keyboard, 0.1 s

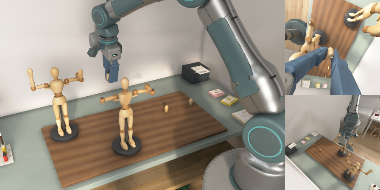R -122 544 1040, -1 100 9, -45 -8 89, 15. Camera 844, 0 51 86, 100 0 0

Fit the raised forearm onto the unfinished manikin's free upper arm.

> a4 r4 s19 x4
